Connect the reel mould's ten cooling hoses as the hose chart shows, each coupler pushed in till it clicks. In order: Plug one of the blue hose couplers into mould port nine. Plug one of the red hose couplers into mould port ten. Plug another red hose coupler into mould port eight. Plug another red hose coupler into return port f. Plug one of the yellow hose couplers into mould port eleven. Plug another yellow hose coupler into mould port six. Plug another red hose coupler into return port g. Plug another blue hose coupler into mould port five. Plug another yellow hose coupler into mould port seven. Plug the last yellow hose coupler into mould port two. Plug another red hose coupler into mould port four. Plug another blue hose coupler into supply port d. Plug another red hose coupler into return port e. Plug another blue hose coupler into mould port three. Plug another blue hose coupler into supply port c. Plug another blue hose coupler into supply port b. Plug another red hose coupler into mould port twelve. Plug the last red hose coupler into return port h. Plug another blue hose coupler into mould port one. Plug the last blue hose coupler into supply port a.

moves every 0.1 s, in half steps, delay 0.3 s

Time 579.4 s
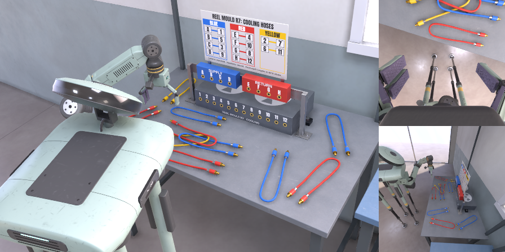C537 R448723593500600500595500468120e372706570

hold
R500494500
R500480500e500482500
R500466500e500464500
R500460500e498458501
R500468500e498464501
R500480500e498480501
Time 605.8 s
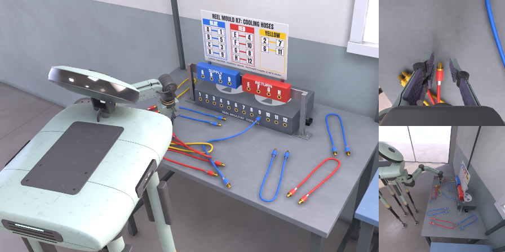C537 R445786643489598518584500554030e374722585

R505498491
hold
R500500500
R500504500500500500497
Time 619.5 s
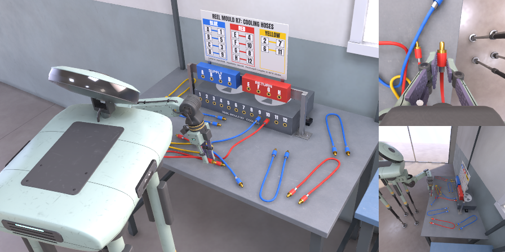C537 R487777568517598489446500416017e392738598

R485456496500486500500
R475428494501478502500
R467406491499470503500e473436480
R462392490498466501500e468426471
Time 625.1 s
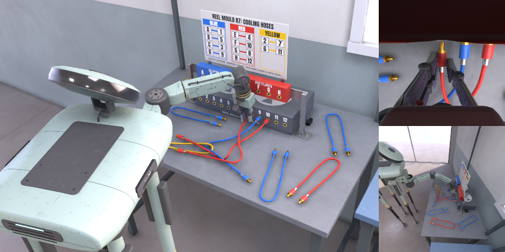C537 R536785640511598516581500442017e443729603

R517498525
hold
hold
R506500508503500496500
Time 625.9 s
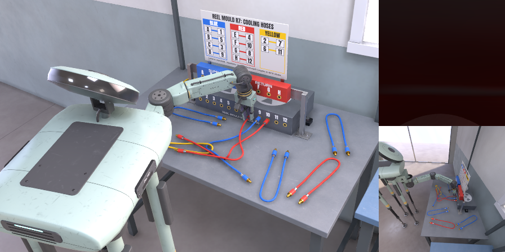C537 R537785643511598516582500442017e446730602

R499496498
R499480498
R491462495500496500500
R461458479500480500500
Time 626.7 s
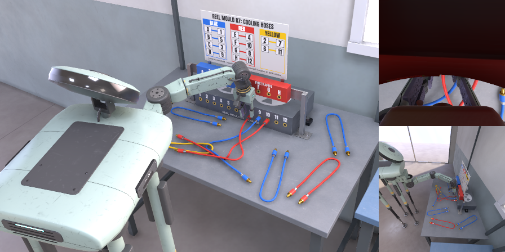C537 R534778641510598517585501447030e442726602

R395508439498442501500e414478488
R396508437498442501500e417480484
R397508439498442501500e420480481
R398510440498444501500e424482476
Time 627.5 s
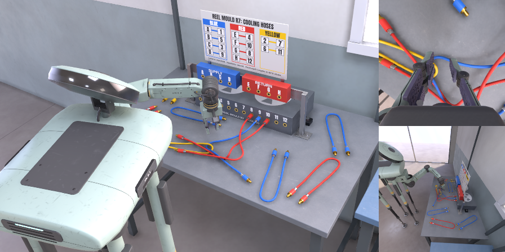C537 R492778616496598521597499524030e404715598

R438506547498472501500
R445506556498476501500
R448506554499478503500
R455506549501480502500
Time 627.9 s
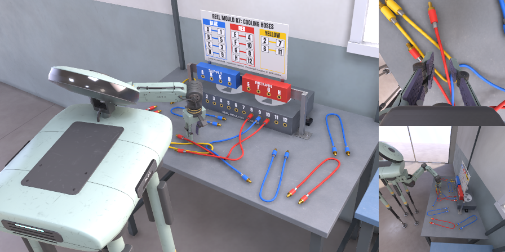C537 R472780614489598517583499556030e390714592

R464504540501484502500e488498493
R481502520500490500500
R494500505
hold
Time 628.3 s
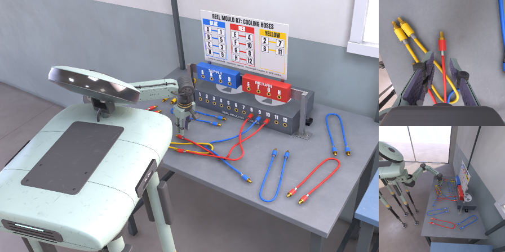C537 R461781626486598514572500569030e384716590

hold
R501516502498500496500
R501536502494500492500
R499546503491500491500
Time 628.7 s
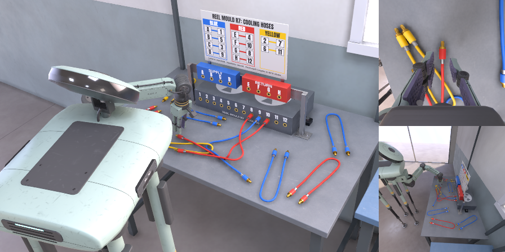C537 R459781629485598514569500573030e383715589

R498546501493500490500
R500542500
R500532500e499514503
R502518499e504504503
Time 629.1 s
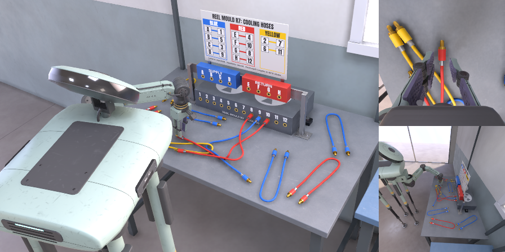C537 R459787629489599510569500573030e381721590

R500504500500500500500e500500500
Re500500500
R500502500500500500470
hold
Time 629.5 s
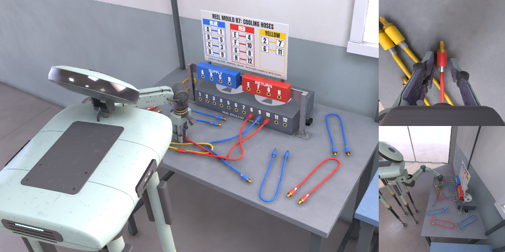C537 R459794629492599508569500573030e380725590

hold
hold
hold
hold
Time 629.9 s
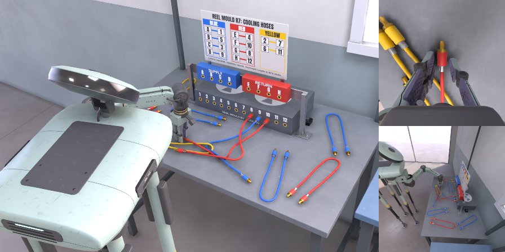C537 R459794629492599508569500573025e380725590

hold
hold
hold
hold
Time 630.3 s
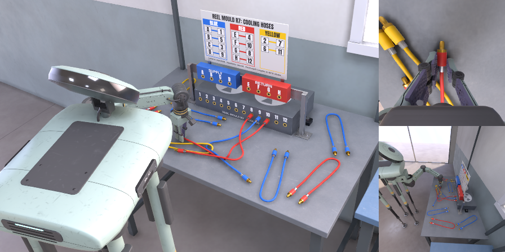C537 R459795629492599508569500573017e380725590

R500490500
R500472500
R500452500
R500436500e503466492
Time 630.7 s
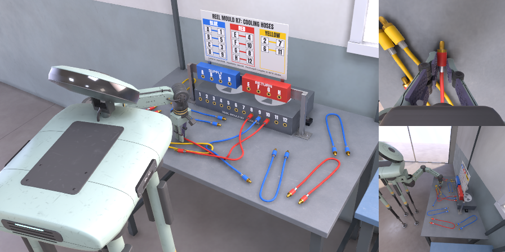C537 R459795629492599508569500573017e380725590

R500434500e502464490
R498444501e503472492
R498464501
R500484500
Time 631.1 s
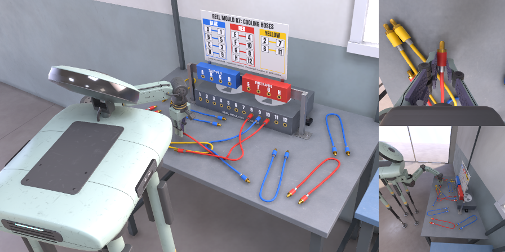C537 R459785629492599508569499573017e380720589

hold
hold
hold
R502478504500508500500
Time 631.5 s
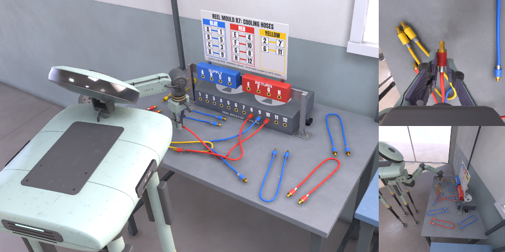C537 R459777629492599508569500573017e381716588

R506454508504516503500
R511426513504526505500
R512404516505536506500e522454494
R511390519508542507500
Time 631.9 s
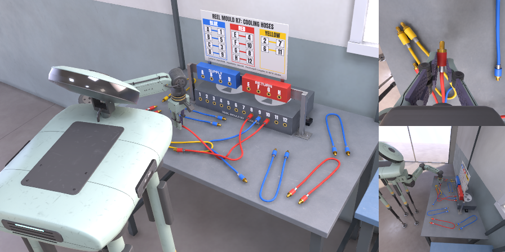C537 R459775629492599509570500571017e381716588

R514388520510544506500
R532396516506548504500
R554410512503552501500e544472508
R580444501500552500500e558482519
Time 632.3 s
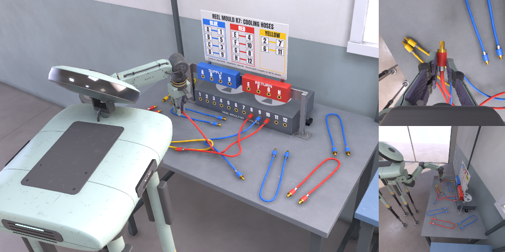C537 R461756633491598516586500552017e385707587

R604474490500550500500e568494527
R615496485502546499500e575504531
R615500485502546499500e578508529
R617500486499546498500e584510526
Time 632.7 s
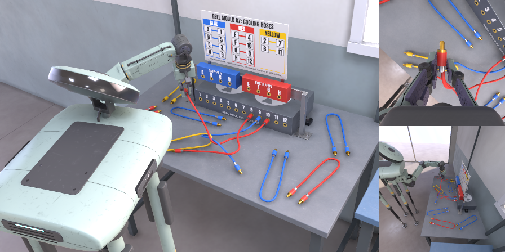C537 R473737635496598521599500517017e394702589

R617500486499546498500e587510520
R614500487500546500500e587510514
R614500487500544500500e592512511
R615506489501540497500e592514507
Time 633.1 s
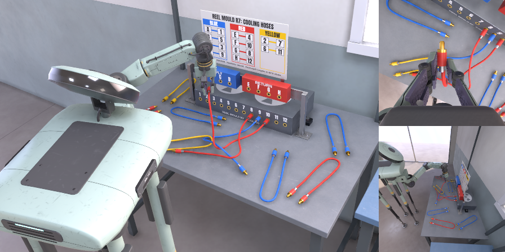C537 R498737631504598521598500482017e412703595

R611516491501534497500e591516500
R620534478496530491500e583528502
R612556479497522493500e569536505
R584560491497516493500e547538506
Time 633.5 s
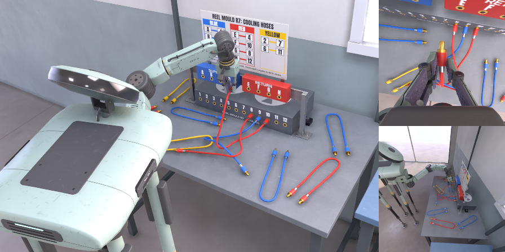C537 R519737631506598521589504455017e432704597

R526544521
R502522519
R501508506
hold
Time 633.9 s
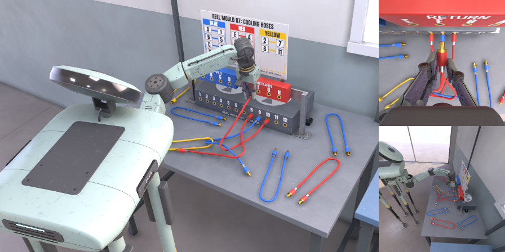C537 R540747628511598518581501441017e448710597

hold
hold
hold
R507498510498500501500
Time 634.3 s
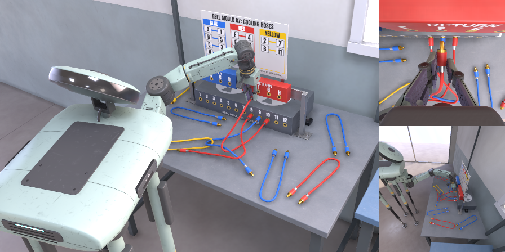C537 R540750631513598518581500442017e448713597

R511498519
R514500520
R510500517
R511500519502500499500
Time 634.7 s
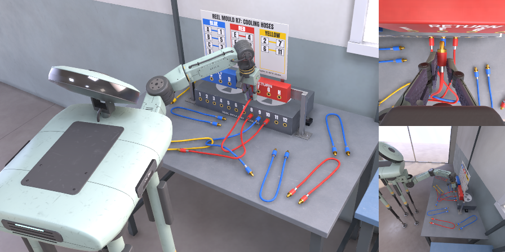C537 R540750632513598517581500442017e449713597

R515500522504500498500
R514498524505498497500
R515498526
R514498524506500495500
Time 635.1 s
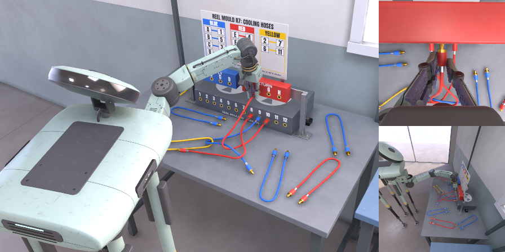C537 R543750636512598517581500441017e453714596

hold
hold
hold
hold
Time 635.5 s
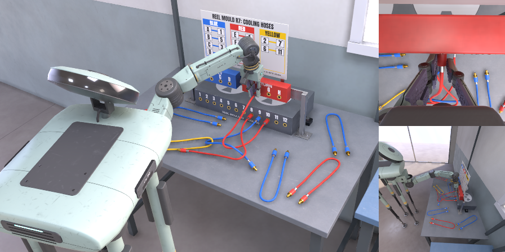C537 R545750638512598517581500442017e457714595

R504498509503500496500
R499498503502500499514
R498498501
R497500499500500500500
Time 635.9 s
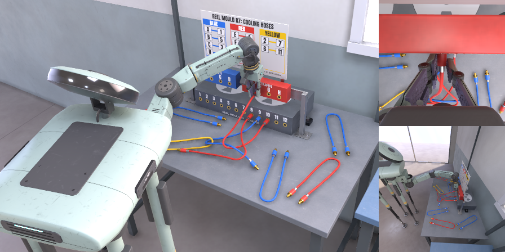C537 R545750638512598517581500442017e457714595

R499500498
R500498500
R500478500e498484492
R490458498499494498500e496472491
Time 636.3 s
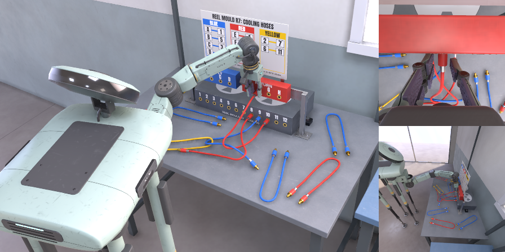C537 R544750638512598517581500442031e456714596

R454456493500472500500
R417468489500452500500
R392482488500438500500
R385496487500434500500e397476507
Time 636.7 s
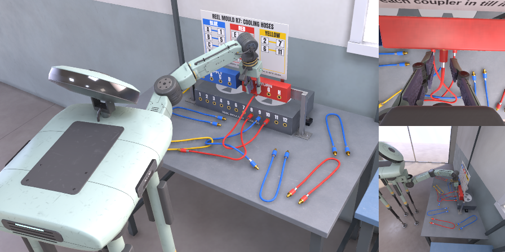C537 R543744637512598517584500445031e456711594

R392512488498438501500e408480502
R403522487498442501500e418490500
R417530489498450501500e431498500
R422534491498456501500e437500497
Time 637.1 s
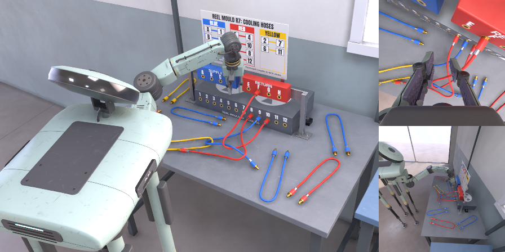C537 R520741635503598521599499487031e437706597

R427536491498458501500
R429536490498458501500
R429538490498460501500
R429538490498460501500
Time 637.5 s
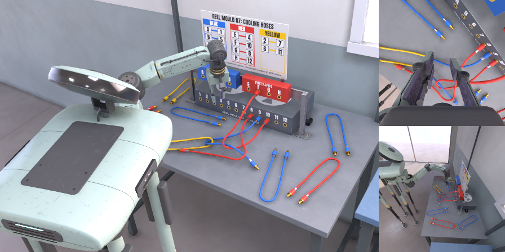C537 R502748633496598521597499523031e420705597

R429536490498458501500e447500488
R431534491498460501500e450496484
R431534491498460501500
R431536491500460500500
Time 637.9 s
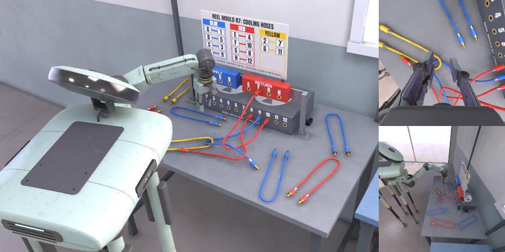C537 R486756630490598518586499552031e408707596

R430536489500458500500
R429536490498458501500
R431534491498460501500e455504480
R431534491498460501500e456502477
